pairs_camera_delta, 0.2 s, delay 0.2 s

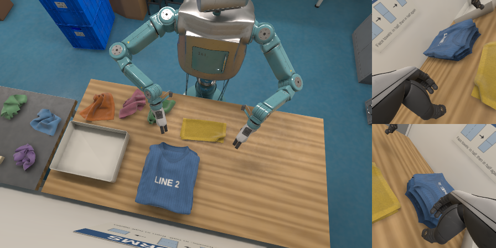R -124 8 1126, 1 37 93, 19 91 -36, 40, tips 15 19 124, 21 74 125, 4 74 125. L 285 88 1090, 1 37 93, 57 -76 30, 40, tips 15 -19 124, 21 -74 125, 4 -74 125. Base. Camera 1982, -1 -37 -93

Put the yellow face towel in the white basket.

R: position x=+24 y=-2 z=+2 rotation rx=-0.1 ry=-2.4 rz=-5.9 grip=+4 thumb thumb_x=+0 thumb_y=-2 thumb_z=+0 index index_x=+0 index_y=+2 index_z=+0 middle middle_x=+0 middle_y=+2 middle_z=+0 | L: position x=+7 y=-6 z=-1 rotation rx=-0.9 ry=-1.3 rz=-1.4 grip=-1 thumb thumb_x=+0 thumb_y=+0 thumb_z=+0 index index_x=+0 index_y=+0 index_z=+0 middle middle_x=+0 middle_y=+0 middle_z=+0 | base forward=+0 left=+0 turn_left=+0.0
